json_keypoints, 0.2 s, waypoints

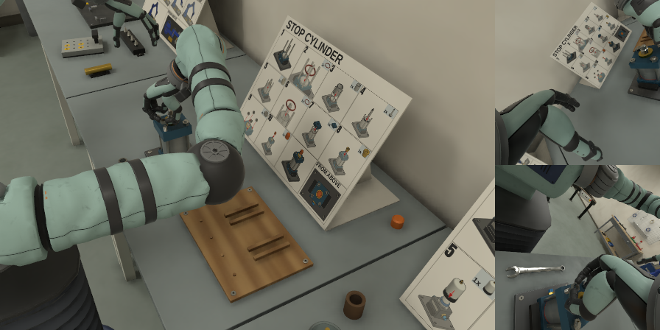R 439 79 141, 0 -1 -100, -62 79 -1, 4, tips 14 26 90, 15 49 92, 6 36 58. L 470 331 212, 0 0 -100, -94 34 0, 74, tips 12 4 105, 20 -82 105, 6 -83 105. Camera 221 -711 687, 36 68 -64, 88 -47 0
{"right": {"points": [439.1, 80.2, 260.5, 446.4, 70.1, 140.6, 431.7, 88.7, 140.5], "thumb": [14.3, 26.4, 90.5], "index": [15.2, 49.1, 91.8], "middle": [5.6, 36.3, 58.1]}, "left": {"points": [469.8, 331.5, 332.4, 425.5, 346.9, 212.4, 514.0, 315.1, 212.5], "thumb": [12.5, 4.2, 104.5], "index": [19.8, -82.2, 105.3], "middle": [5.6, -82.7, 105.3]}}

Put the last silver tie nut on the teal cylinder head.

{"right": {"points": [438.4, 79.1, 258.3, 445.2, 70.1, 138.3, 431.9, 87.0, 138.2], "thumb": [14.3, 27.7, 90.0], "index": [15.2, 47.4, 91.1], "middle": [5.6, 36.3, 58.0]}, "left": {"points": [469.7, 331.7, 332.5, 425.3, 347.1, 212.4, 514.0, 315.2, 212.5], "thumb": [12.6, 4.2, 104.5], "index": [19.7, -81.5, 105.3], "middle": [5.5, -83.2, 105.3]}}
